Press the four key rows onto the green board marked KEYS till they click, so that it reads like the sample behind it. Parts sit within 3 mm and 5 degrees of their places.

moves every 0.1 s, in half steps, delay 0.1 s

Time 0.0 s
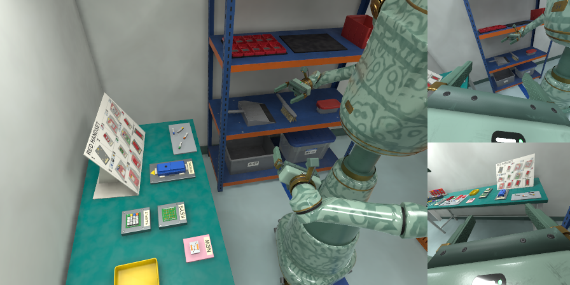C542 R588674532415515450450502587110e685625525 L567648401507516599593536488110e629617327

hold
B501500500
B503501502
B507501503
B510501505
B513502506
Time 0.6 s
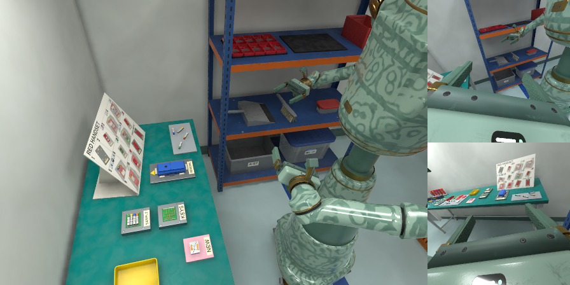C542 R586674531415515450449502586110e683625525 L565648400506516599593536488110e628617327

B517503508
B520504510
B523504511
B525504512
B528505513
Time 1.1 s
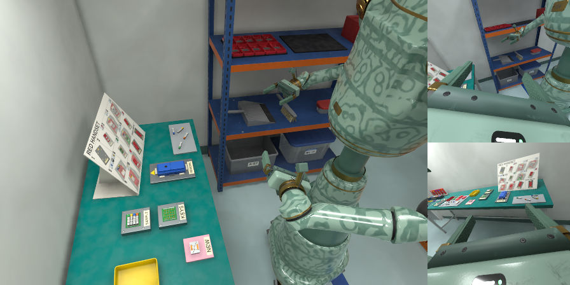C542 R570674527417515446446502584110e666625525 L554648395502516599593536492110e620617325

B529505514
B532505515
B533506516
B535506517
B536506518
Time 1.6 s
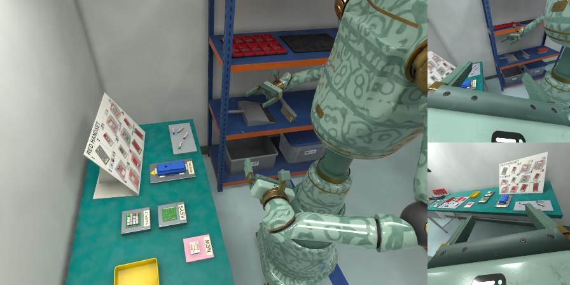C542 R550674520420515442442502581110e649625524 L541648388497516599593536497110e611617322

B537507518
B537507518
B538507517
B538507518
B537506518
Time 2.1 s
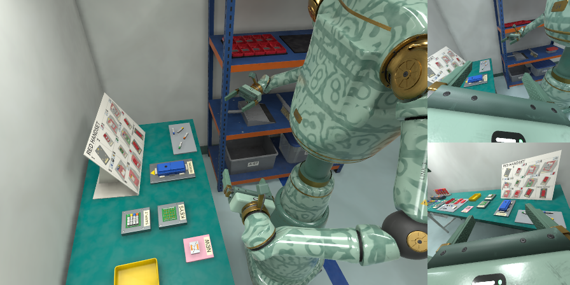C542 R524674510424515437436502577110e622625520 L524648378491516598593536503110e599617316

B536506518
B536506517
B535506516
B533506516
B531506515
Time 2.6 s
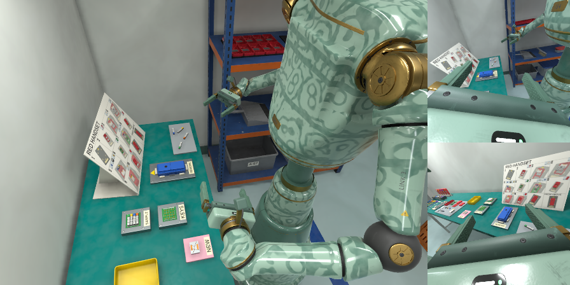C542 R499674499428515432431502573110e597625515 L508648367484516597593536509110e587617310

B529505514
B527504513
B524504512
B522504510
B519503508
